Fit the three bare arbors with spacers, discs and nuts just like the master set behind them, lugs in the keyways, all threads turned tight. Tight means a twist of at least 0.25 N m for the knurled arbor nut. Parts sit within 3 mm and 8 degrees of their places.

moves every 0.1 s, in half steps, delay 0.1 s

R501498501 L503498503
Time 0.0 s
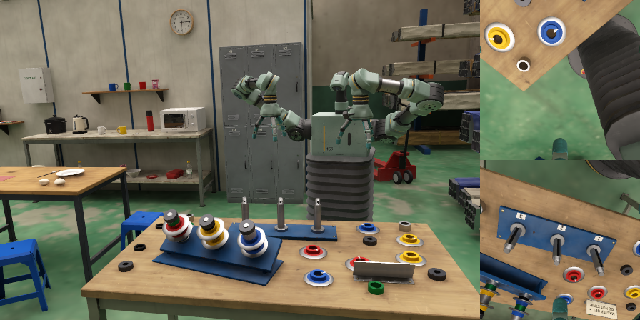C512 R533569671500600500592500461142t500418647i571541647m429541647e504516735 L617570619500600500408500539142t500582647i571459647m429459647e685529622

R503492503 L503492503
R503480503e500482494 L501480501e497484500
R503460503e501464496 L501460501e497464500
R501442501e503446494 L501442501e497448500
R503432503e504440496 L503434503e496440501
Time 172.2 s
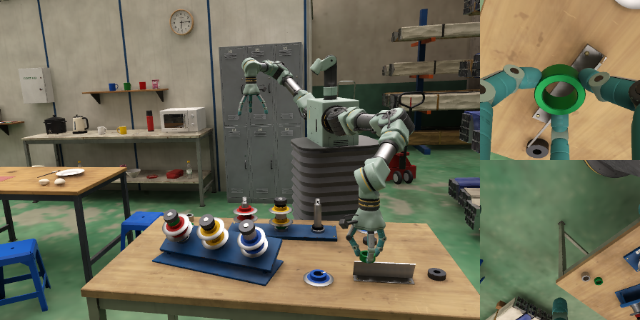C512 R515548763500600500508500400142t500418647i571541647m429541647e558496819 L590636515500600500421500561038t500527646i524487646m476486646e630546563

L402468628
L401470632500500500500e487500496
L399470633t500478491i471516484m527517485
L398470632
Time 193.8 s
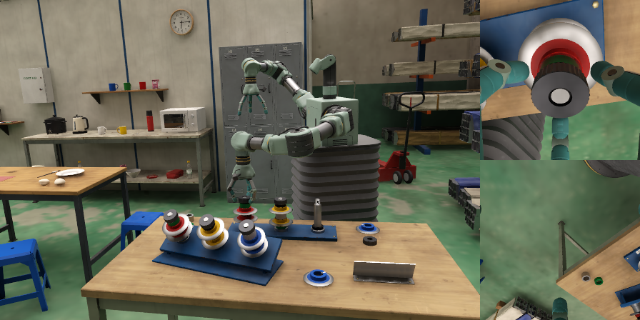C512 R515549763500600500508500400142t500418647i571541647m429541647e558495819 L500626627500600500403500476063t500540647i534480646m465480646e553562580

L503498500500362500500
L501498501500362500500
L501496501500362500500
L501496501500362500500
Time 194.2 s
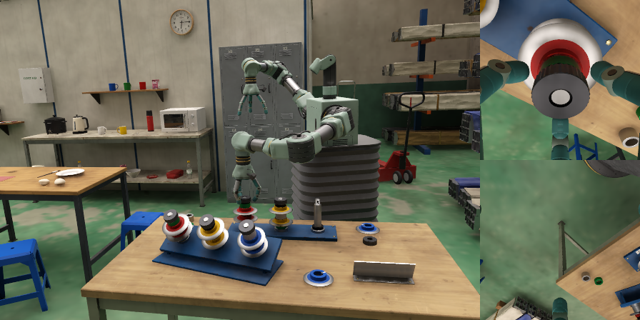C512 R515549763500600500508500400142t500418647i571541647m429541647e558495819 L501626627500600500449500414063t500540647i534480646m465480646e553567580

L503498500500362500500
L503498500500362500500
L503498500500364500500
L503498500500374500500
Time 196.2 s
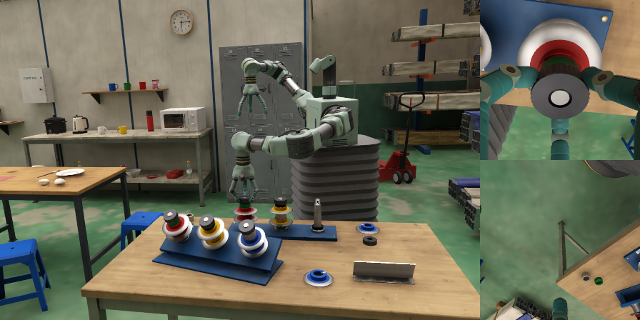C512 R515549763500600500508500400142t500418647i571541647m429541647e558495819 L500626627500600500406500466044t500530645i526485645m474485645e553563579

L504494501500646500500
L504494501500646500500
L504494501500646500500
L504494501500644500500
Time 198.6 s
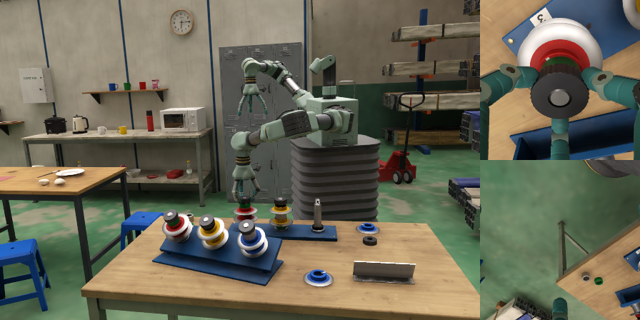C512 R515549763500600500508500400142t500418647i571541647m429541647e558495819 L500627627500600500597500476044t500530645i526485646m474485646e550545581

L503496500500448500500t500501500i501499500m499499500
L503498500500414500500t500502500i502498500m498499500
L503498500500386500500t500503500i502498500m497499500
L503498500500370500500t500507500i505496500m494498500
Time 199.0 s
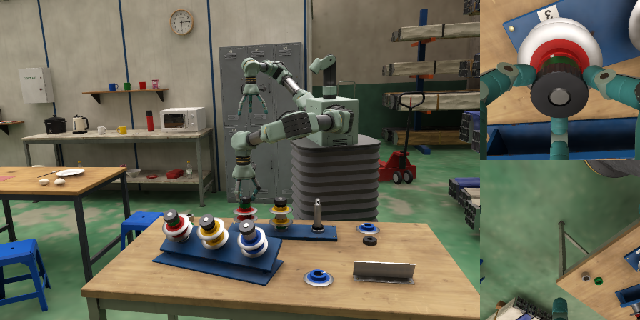C512 R515549763500600500508500400142t500418647i571541647m429541647e558495819 L500626627500600500600500508049t500532646i529484646m472483646e550546581

L501498501500364500500t500508500i506496500m493497500
L501498501500362500500t500505500i505497500m495498500
L503498500500362500500
L503498500500362500500i501500500e500516500
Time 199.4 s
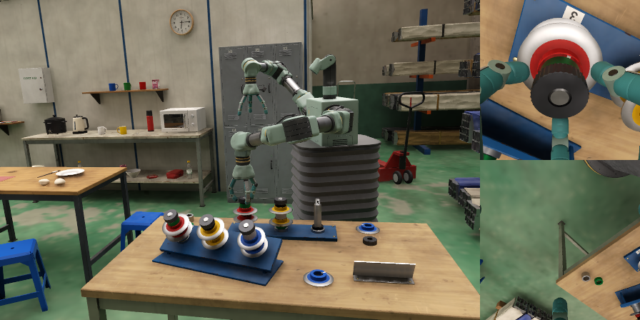C512 R515549763500600500508500400142t500418647i571541647m429541647e558495819 L500627627500600500566500575063t500540646i534480646m466481646e550549581

L503498500500364503500t500500501
L503498500499364501500
L503496500499364501500
L503496500500362500500
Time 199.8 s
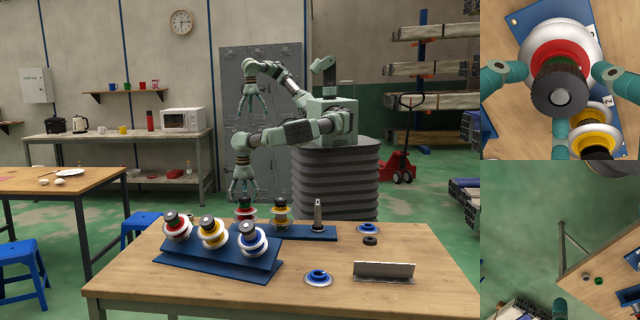C512 R515549763500600500508500400142t500418647i571541647m429541647e558496819 L500627627500600500495500600064t500540647i535480646m465481646e551552580

L501498501501362501500
L501498501501362501500
L501498501500362500500
L504498501500362500500
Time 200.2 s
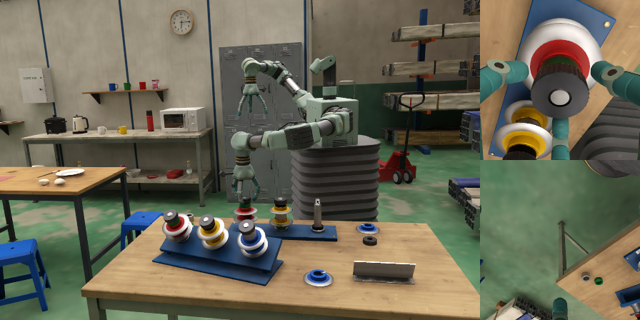C512 R515549763500600500508500400142t500418647i571541647m429541647e558496819 L500627627500600500426500567064t500540647i535480646m465481646e552556580

L503498500500364500500
L503498500499364501500
L503498500500364500500
L501496501500362500500
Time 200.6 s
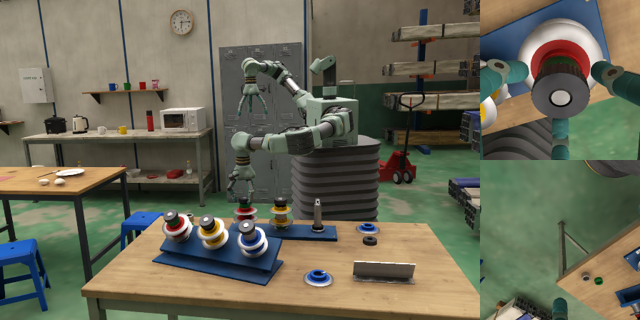C512 R515549763500600500508500400142t500418647i571541647m429541647e558496819 L500627627500600500400500495064t500540647i535480646m465481646e552560579

L501496501500362500500
L501498501500362500500
L504498501500362500500
L503498500499364501500
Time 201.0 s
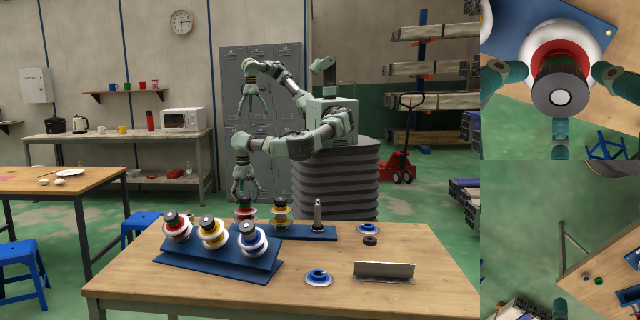C512 R515549763500600500508500400142t500418647i571541647m429541647e558496819 L500626627500600500433500426064t500540647i535480646m465481646e553565580

L503498500500364500500
L501498501500364500500
L501498501500362500500
L501498501500362500500
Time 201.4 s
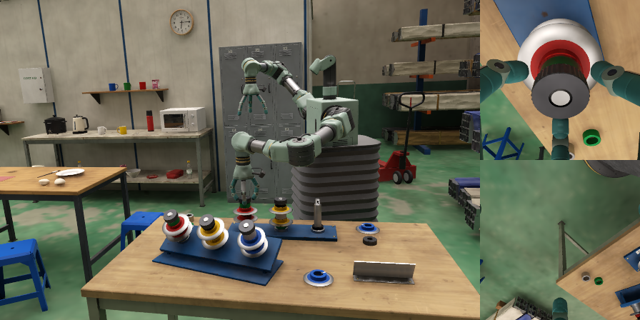C512 R515549763500600500508500400142t500418647i571541647m429541647e558496819 L500627627500600500504500400064t500540647i535480646m465481646e553569580

L503498500500368500500
L503498500500382500500
L503496500500418500500t500491500i493504501m507503501
L503496500499468501500t500488500i490506501m510505501
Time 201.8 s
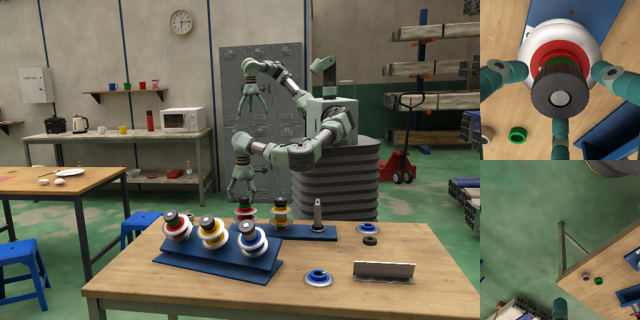C512 R515549763500600500508500400142t500418647i571541647m429541647e558496819 L500627627500600500570500428063t500540647i535480646m465481646e554574581

L503496500499528501500t500493500m510505500
L503498500500582500500t500492498i490505497m510506497
L501498501500620500500t500485494i483510492m518510492
L501498501500638500500t500483493i481511490m520511490
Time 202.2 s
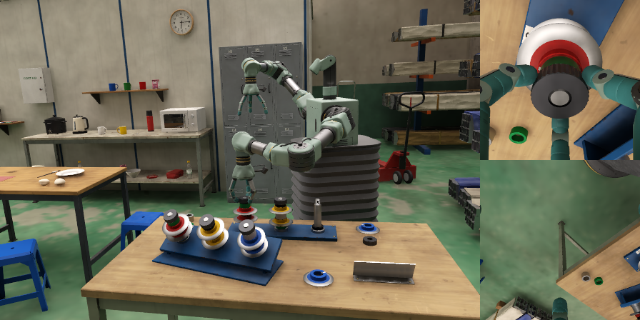C512 R515549763500600500508500400142t500418647i571541647m429541647e558496819 L501627627500600500557500418046t500531647i527484647m472484647e554574581

L501496501500644500500i481512491m521511491
L501496501500644500500t500482493i479513490m523512490
L501494501500644500500t500480492i477514489m525513488
L503494503500644500500i476514488m525514488
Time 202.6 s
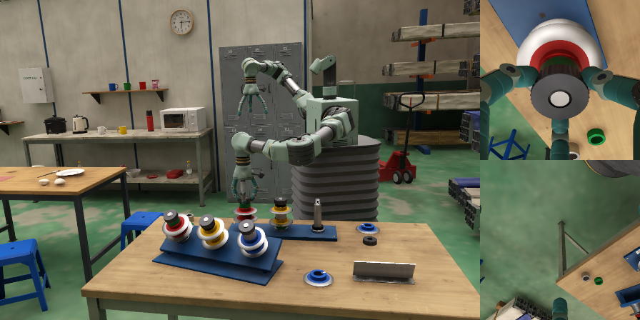C512 R515549763500600500508500400142t500418647i571541647m429541647e558496819 L500627627500600500480500402045t500530646i526485646m473485646e553569580

L504494501500646500500
L504494501500646500500
L504494501500646500500i477514488m524514488
L503494503500644500500
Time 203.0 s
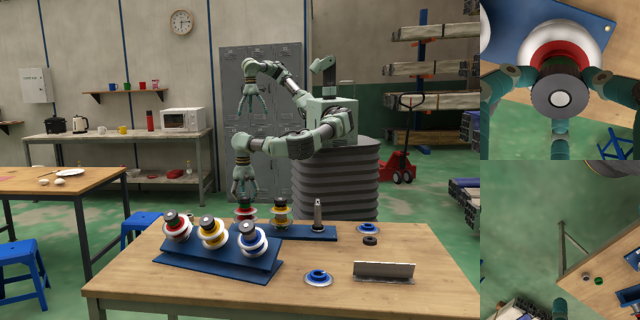C512 R515549763500600500508500400142t500418647i571541647m429541647e558496819 L500627627500600500414500449044t500530646i526485646m473485646e553564579

L504494501499644499500
L504494501499644499500
L504494501499646499500
L504494501500646500500
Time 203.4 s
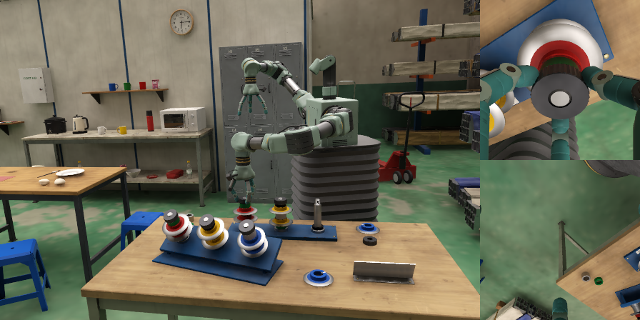C512 R515549763500600500508500400142t500418647i571541647m429541647e558496819 L500627627500600500404500528044t500530646i527485646m473485646e552559579

L504494501500646500500
L504494501500644500500
L504494501499644499500
L504494501499644499500
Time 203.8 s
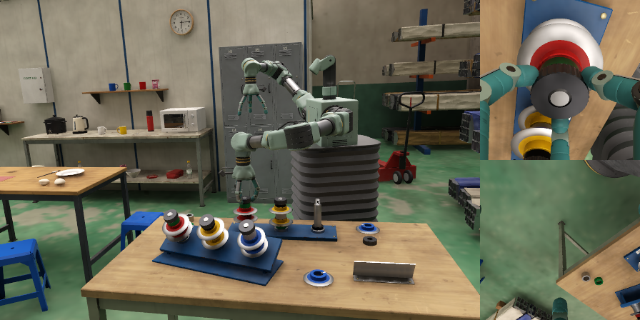C512 R515549763500600500508500400142t500418647i571541647m429541647e558496819 L500627627500600500456500590044t500530646i527485646m474485646e552555580

L503494500500646500500
L503494500500646500500
L503494500500646500500
L503494500500644500500
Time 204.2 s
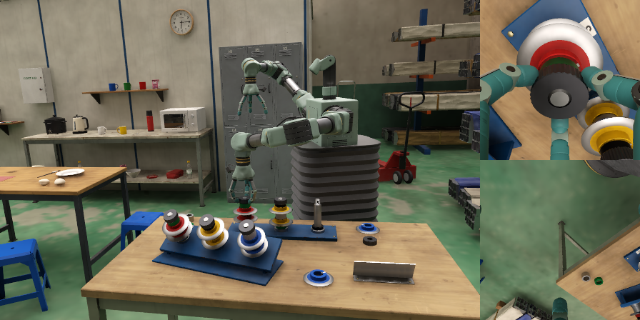C512 R515549763500600500508500400142t500418647i571541647m429541647e558496819 L500627627500600500536500593044t500530646i527485646m474485646e551551580

L503494500500644500500
L503494500500646500500
L503494500499646501500
L503494500499646501500m523515488
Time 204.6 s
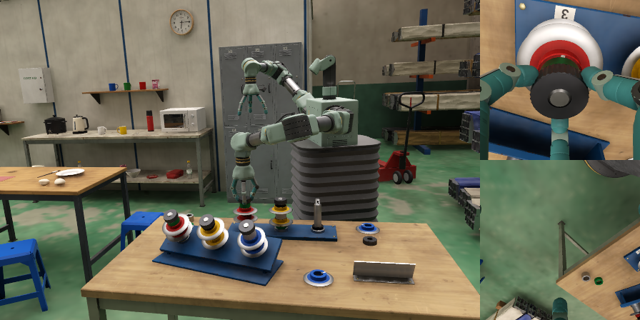C512 R515549763500600500508500400142t500418647i571541647m429541647e558496819 L500627627500600500593500537044t500530646i527485646m474485646e550548581

L503494500500620500500
L503494500500576500500
L503492500500536500500
hold
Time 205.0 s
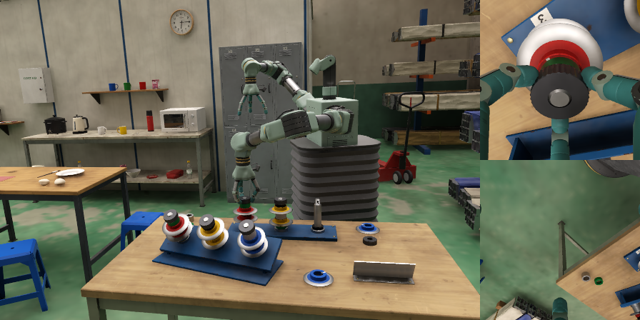C512 R515549763500600500508500400142t500418647i571541647m429541647e558496819 L500627627500600500597500476044t500530646i527485646m473485646e550545582

hold
hold
L503494500500484500500t500485494i482511492m518512492
L503496500500464500500t500495498i494504498m506504498
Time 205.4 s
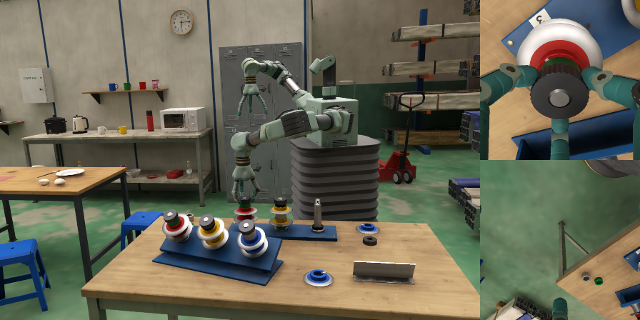C512 R515549763500600500508500400142t500418647i571541647m429541647e558496819 L500627627500600500596500474044t500530646i527485646m473485646e550545582

L503496500500428500500t500501500i500499500m499500500
L504496501499396501500t500502500i501498500m498499500
L504496501499374501500t500503500i502498500m497499500
L501498501500366500500t500504500i503498500m496498500
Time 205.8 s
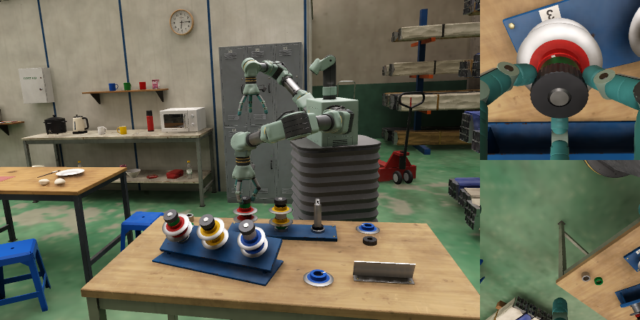C512 R515548763500600500508500400142t500418647i571541647m429541647e558496819 L500627627500600500599500515049t500532646i529484647m472483646e550546581

L501498501501364501500t500507500i506496500m493497500
L503500500500362500500m495497500
L503498500500362500500
L503498500500362500500i501499500
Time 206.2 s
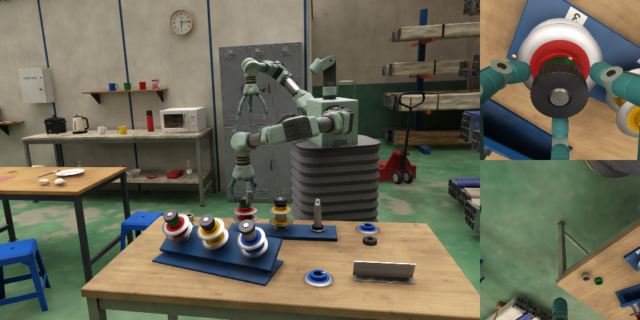C512 R515549763500600500508500400142t500418647i571541647m429541647e558496819 L500627627500600500560500580062t500539646i534481647m466480647e551549581

L503498500499362501500
L503498500499362501500
L503498500499362501500
L503496500501362501500e499516501
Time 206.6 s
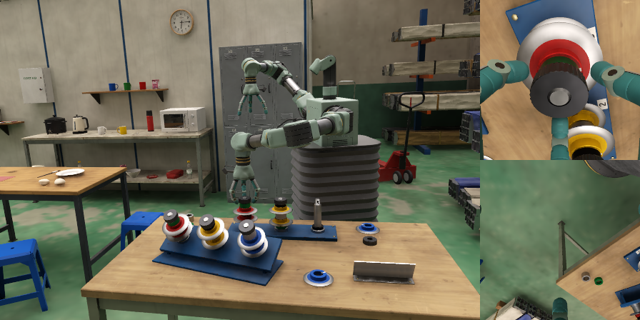C512 R515549763500600500508500400142t500418647i571541647m429541647e558496819 L501627627500600499486501599063t500540646i535480647m465480647e551553580

L503498500501362501500
L501496501501362501500
L501498501500362500500
L501498501500362500500
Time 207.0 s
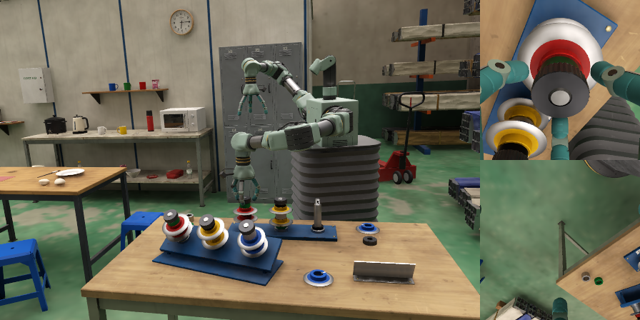C512 R515549763500600500508500400142t500418647i571541647m429541647e558496819 L500627627500600500420500560064t500540646i535480647m465480647e552556580

L501498501500362500500
L503498500500362500500
L503498500500362500500
L503496500500362500500
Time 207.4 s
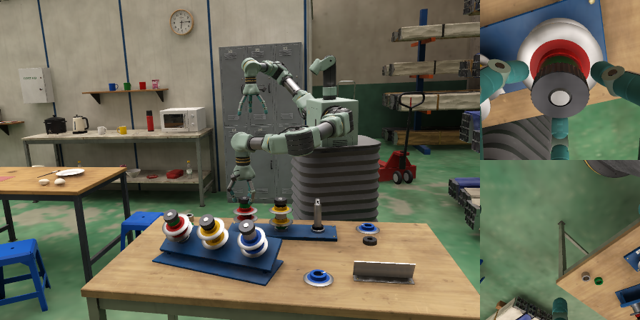C512 R515549763500600500508500400142t500418647i571541647m429541647e558496819 L500627627500600500401500485064t500540646i535480647m465480647e552560579

L503498500499362501500
L504498501500362500500
L501498501500364500500
L501498501500364500500
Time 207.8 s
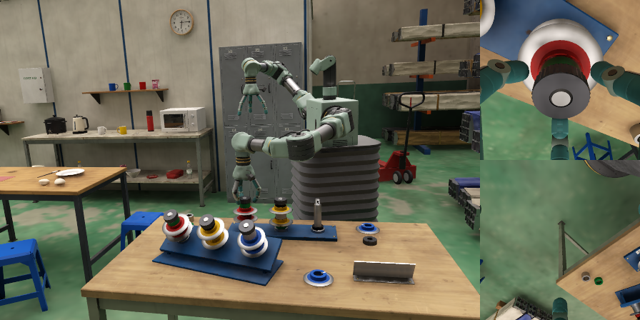C512 R515549763500600500508500400142t500418647i571541647m429541647e558496819 L501627627500600500441500420064t500540646i535480647m465480647e553565579

L501498501500362500500
L503498500500362500500
L503496500500362500500
L503496500500364500500
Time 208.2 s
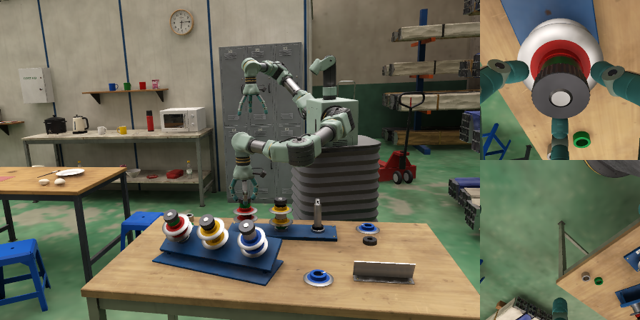C512 R515549763500600500508500400142t500418647i571541647m429541647e558496819 L500627627500600500515500401064t500540646i535480647m465480647e553570580

L503498500500374500500
L503498500500394500500t500496500i496502500m504502500
L501498501500442500500t500488500i490506500m510506500
L501498501500496500500t500494499i491505498m509505498
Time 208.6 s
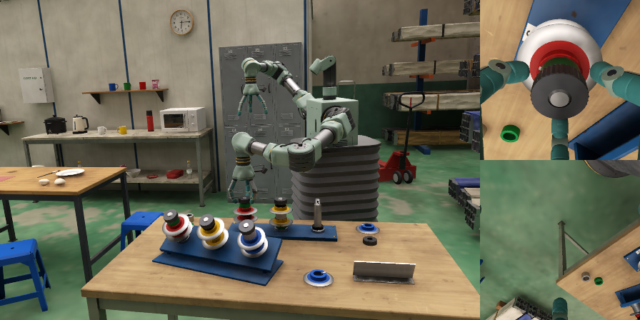C512 R515549763500600500508500400142t500418647i571541647m429541647e558496819 L501627627500600500574500433060t500538646i533481647m467481647e554574581

L501498501500558500500t500499500i498501500m502501500
L503496500500604500500t500497499i497502499m504502499
L503496500500630500500t500485496i484510494m518509494
L503496500500642500500t500475490i471517485m530517485
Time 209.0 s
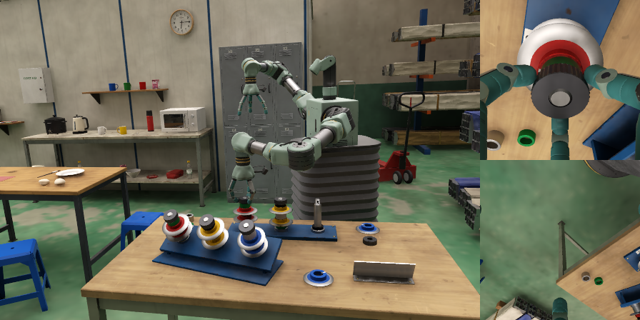C512 R515549763500600500508500400142t500418647i571541647m429541647e558496819 L500627627500600500549500413048t500532646i527484646m472484646e554573581

L503498500500644500500t500472488i467519481m534519480
L503496500500644500500t500474488
L501496501500644500500t500475489i470518482m532518482
L501496501500646500500i471518483m531517483
